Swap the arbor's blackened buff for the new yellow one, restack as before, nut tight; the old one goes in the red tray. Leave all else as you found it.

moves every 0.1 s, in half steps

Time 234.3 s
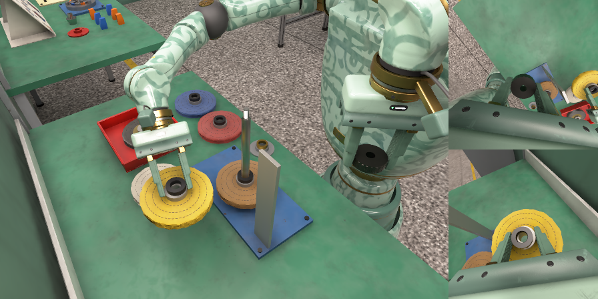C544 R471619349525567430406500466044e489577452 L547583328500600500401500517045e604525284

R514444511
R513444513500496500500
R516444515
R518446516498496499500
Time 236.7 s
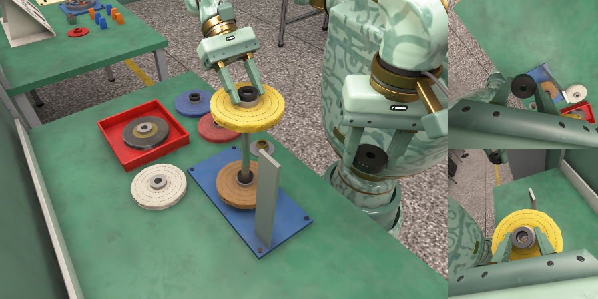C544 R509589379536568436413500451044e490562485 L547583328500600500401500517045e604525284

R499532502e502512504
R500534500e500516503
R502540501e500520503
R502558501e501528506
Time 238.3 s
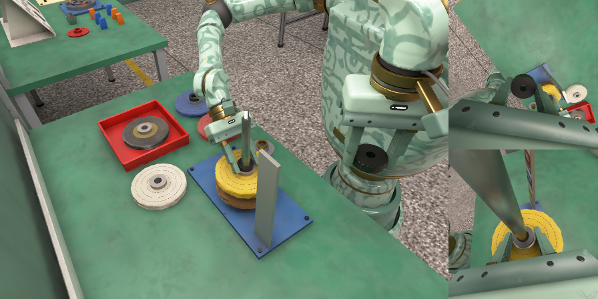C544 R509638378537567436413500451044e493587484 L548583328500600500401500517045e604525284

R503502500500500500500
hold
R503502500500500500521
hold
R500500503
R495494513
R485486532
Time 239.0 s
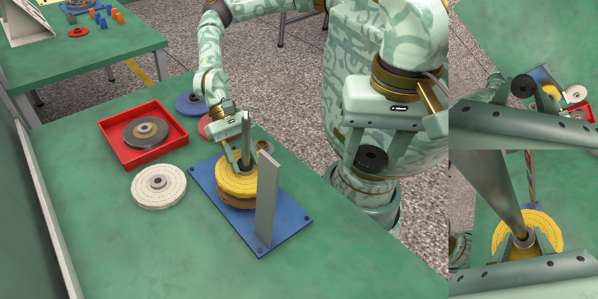C544 R509638379537567435413500450044e493587485 L548583328500600500401500517045e605526284

R468476564502504501500
R457470584500510500500
R458482589500514500500e533470582
R460492593500516500500
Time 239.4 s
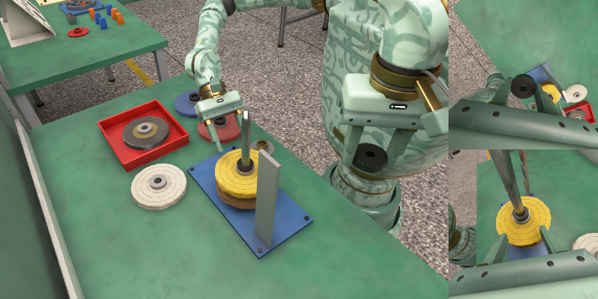C544 R500634395532567433410499457065e498581501 L547583328500600500401500517045e604525284

R462500597501518498500
R465506597501520498500
R465510597500520500500
R465512597500518500500
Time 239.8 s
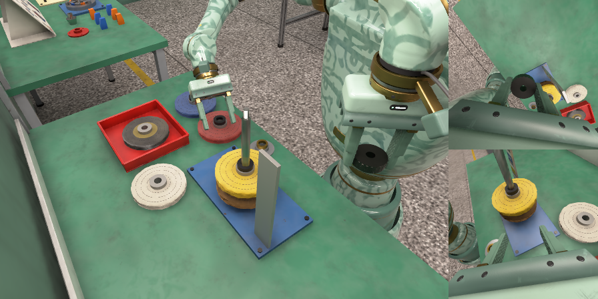C544 R492635417522567429404500471065e510577518 L547583328500600500401500517045e604525284

R466514598502518501500
R466516598503518500500
R466516598501520498500
R466516598500520500500
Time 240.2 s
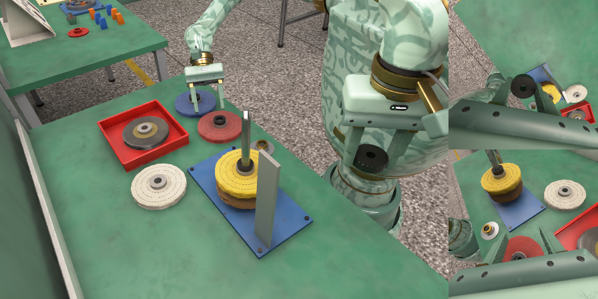C544 R484638438511567427401500485065e522573528 L548583328500600500401500517045e604525284

R468514597500518500500
R468514597500518500500
R468514597500520500500
R466514598500520500500
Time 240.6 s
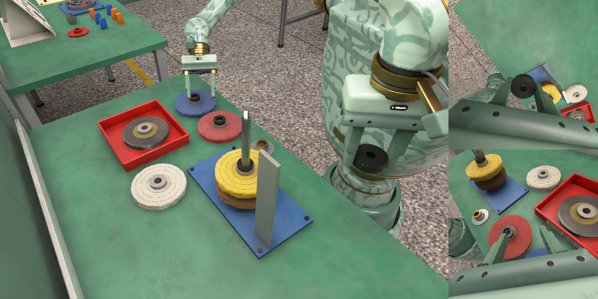C544 R477641457501567426400500498065e530568533 L548583328500600500401500517045e604525284

R465516600501520498500
R467516594501518498500
R473514583502516501500
R478512567502514501500
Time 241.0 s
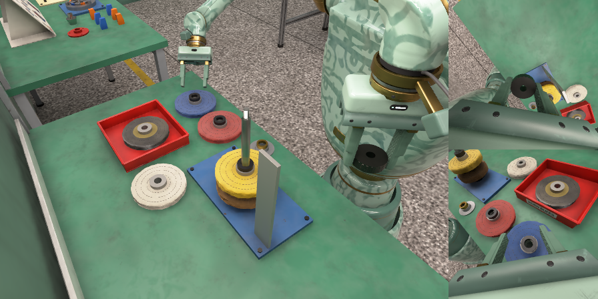C544 R468644481489567427401500514065e532567535 L547583328500600500401500517045e604525284

R488510539500508500500
R496508515
R500506503
R500502500
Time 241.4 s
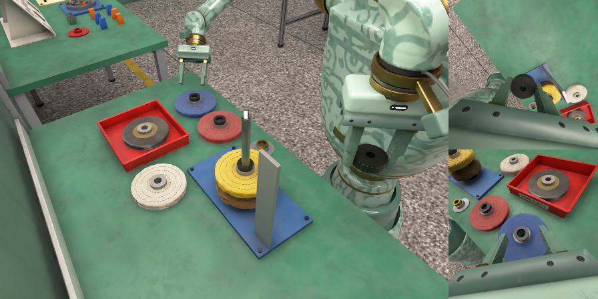C544 R467646486487567427402500518065e532567535 L547583328500600500401500517045e604525284

hold
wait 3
R501498498
hold
hold
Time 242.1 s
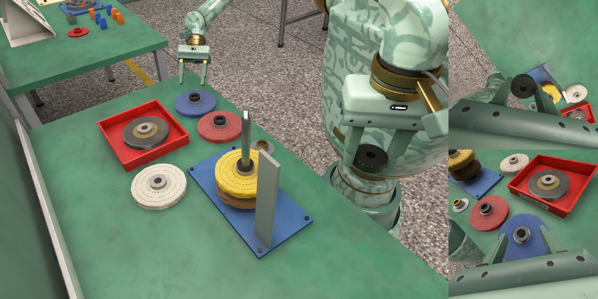C544 R467646486487567427402500518065e532567535 L548583328500600500401500517045e604525284

hold
R505508491
R506520482
R508534473
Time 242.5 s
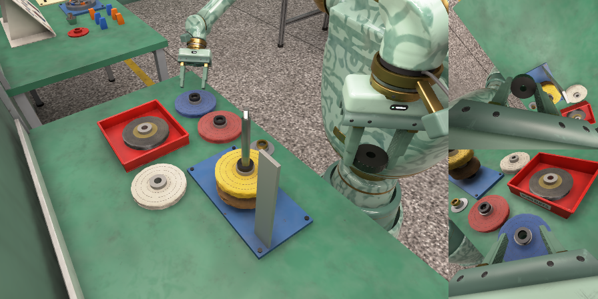C544 R467649483487567427402500518065e531568534 L548583328500600500401500517045e604525284

R509544472
R506542482
R505534494
R501518498
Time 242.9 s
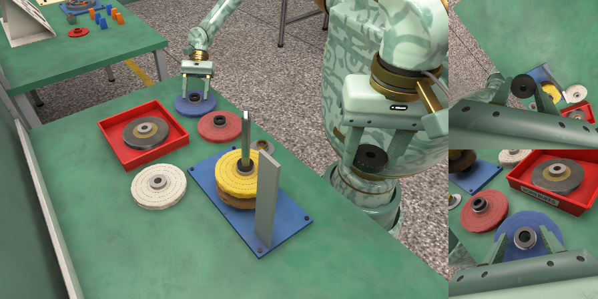C544 R469658480487567427402500518065e528572532 L547583328500600500401500517045e604525284

R500506500
R500502500
hold
hold
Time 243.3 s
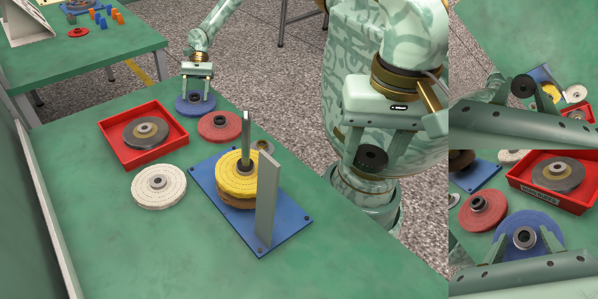C544 R468659479487567427402500518065e528573532 L548583328500600500401500517045e604525284

R502498501500500500460
R502498501500500500460
R500498500500500500460
R500498500500500500490
R500496500500500500490
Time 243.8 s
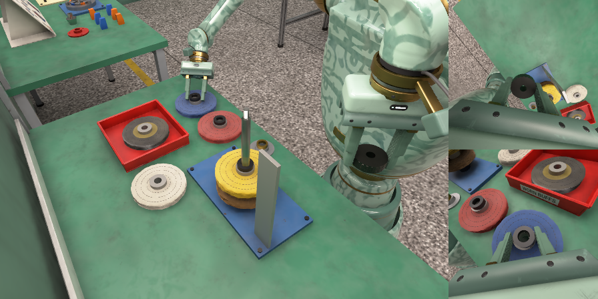C544 R468658480487567427402500518045e528573532 L548583328500600500401500517045e604525284

R500482500500500500490
R501462498
R505448491500496500500
R509438482500492500500
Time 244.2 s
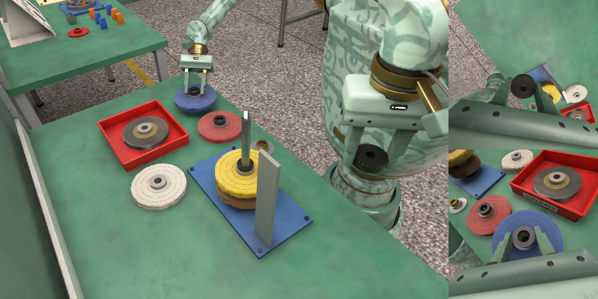C544 R469652479488567427401500517045e530570533 L548583328500600500401500517045e604525284

R513434467500490500500
R517436455500488500500
R522434443497486500500
R523434434497486500500
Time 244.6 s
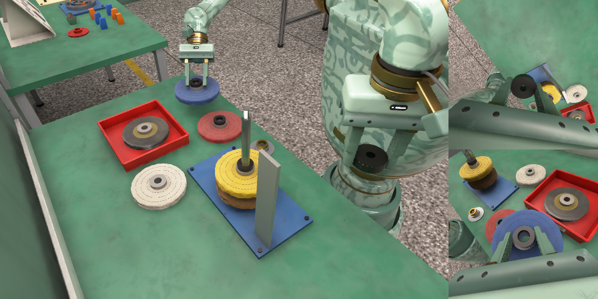C544 R473637469494567426400500508045e533565535 L548583328500600500401500517045e604525284

R526434429500486500500
R529434424500486500500
R531434418497484500500
R533434416497484500500
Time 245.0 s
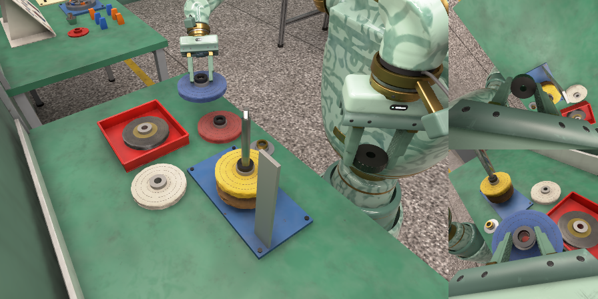C544 R479623452503568426400500496045e532565535 L548583328500600500401500517045e604525284

R533434416500484500500
R534436415500484500500
R532434413497484500500e451512472
R532434413497484500500e446508465
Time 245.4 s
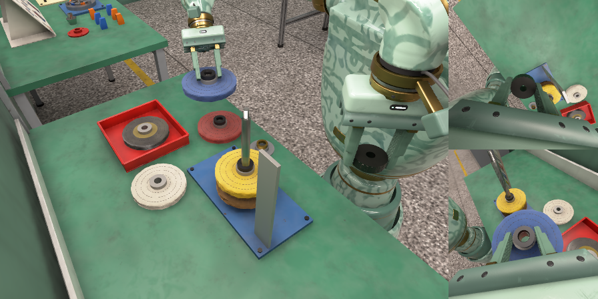C544 R488607431513568427402500482045e524567530 L547583328500600500401500517045e604525284

R534434418498484499500e442504460
R534436420498484499500e440502453
R533434419497484500500e438498446
R533434419499484502500
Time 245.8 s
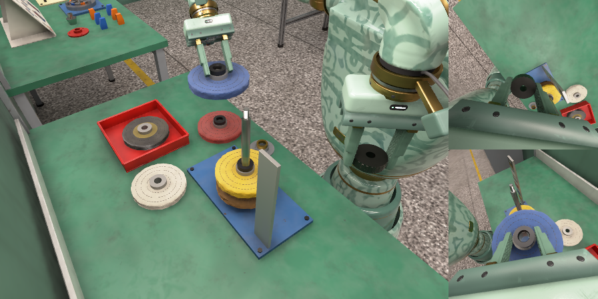C544 R495593413522567430405500470045e511568520 L548583328500600500401500517045e604525284

R535436416500484500500
R537442414498484499500
R539456408497484500500
R538476406497486500500
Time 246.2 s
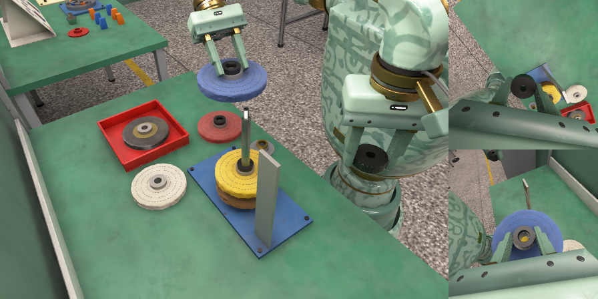C544 R504582393531568433409500458045e497565502 L547583328500600500401500517045e604525284

R539496408497486500500
R533512419498488499500
R521516450498492499500
R509514479
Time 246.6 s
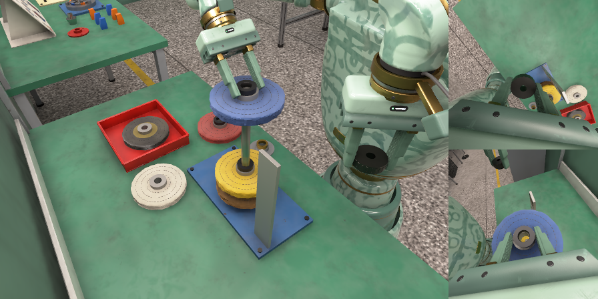C544 R510585379537567436413500451045e490566484 L547583328500600500401500517045e604525284

hold
hold
hold
hold
R502510501
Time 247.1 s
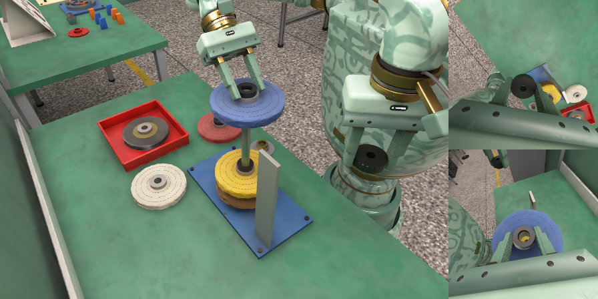C544 R510585379537567435413500451045e490567484 L547583328500600500401500517045e604525284

R502524501
R500530500
R500532500e502508504
R500534500
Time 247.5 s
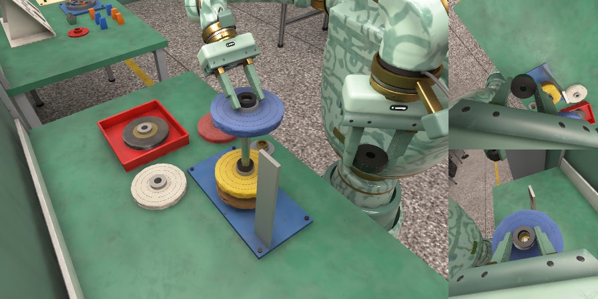C544 R509592378537567435413500451045e490569485 L547583328500600500401500517045e604525284

R502540501
R502562501
R501582498
R503594500500498500500
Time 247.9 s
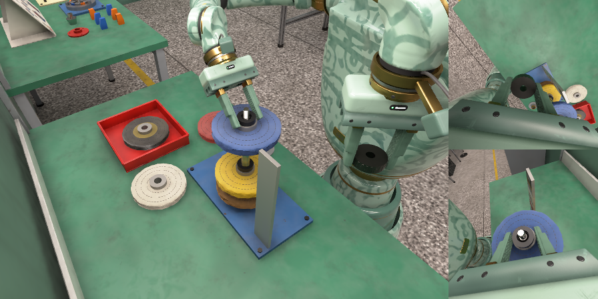C544 R509605378537567435413500451045e491576486 L547583328500600500401500517045e604525284

R504598498
R504588498
R504576498
R504548498
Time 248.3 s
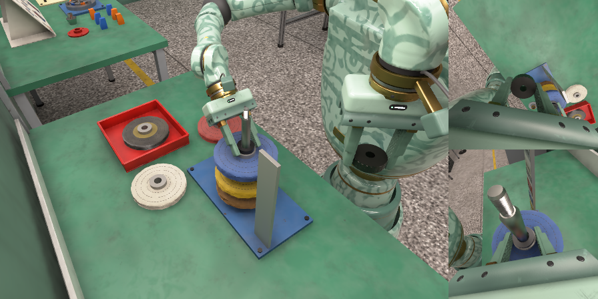C544 R509623378537567435413500451045e493586486 L547583328500600500401500517045e604525284

R504522498
R504508498
hold
hold
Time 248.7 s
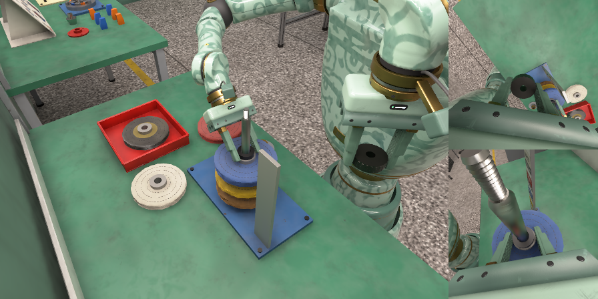C544 R509628378537567435413500451045e494587486 L547583328500600500401500517045e604525284

R503502500502500501521
R502500501
R495492513
R484482530
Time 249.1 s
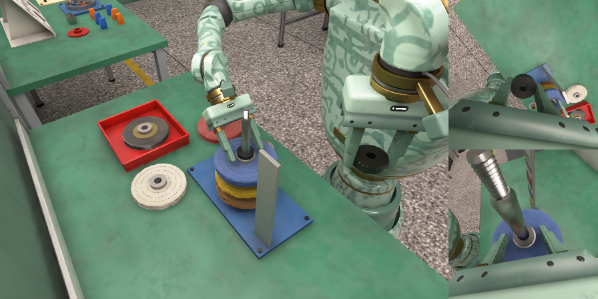C544 R508627380536567436413500451066e494586487 L548583328500600500401500517045e605525284

R472478555500502500500
R464478576500504500500
R464490588501508498500
R468508597501510498500
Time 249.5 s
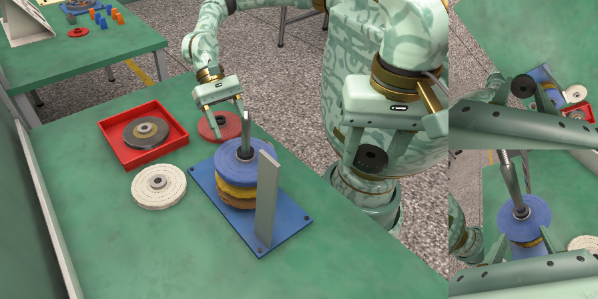C544 R500624397533567434411500455066e499582501 L548583328500600500401500517045e605525284

R474522599500510500500
R478530597500510500500
R479534595500510500500
R479538595500510500500
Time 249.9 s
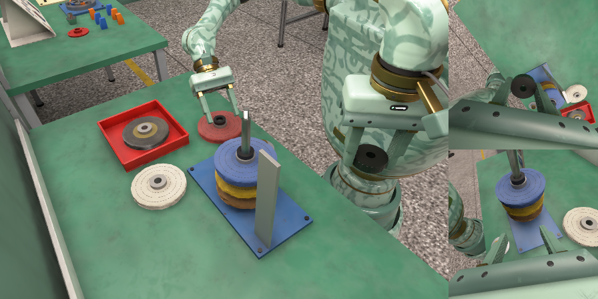C544 R495631418528567431407499462066e511580518 L548583328500600500401500517045e604525284

R482540595503510500500
R482542595503510500500
R483540593500510500500
R484540592500510500500
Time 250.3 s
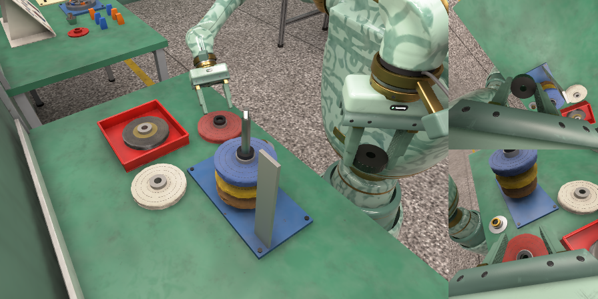C544 R490640439522567429405500470066e521576527 L548583328500600500401500517045e605525284

R487536579500508500500
R489528560501506498500
R493520535501504498500
R499512514
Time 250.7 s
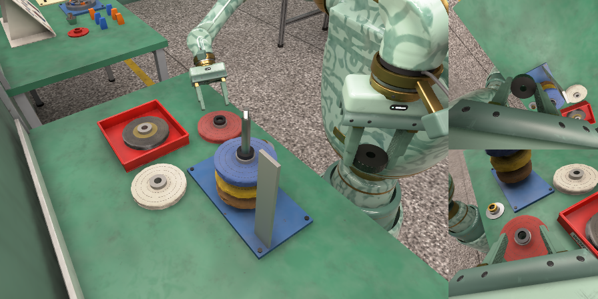C544 R488646450519567428403500474066e525573531 L548583328500600500401500517045e604525284

R500504503502500501500
hold
hold
R508510493
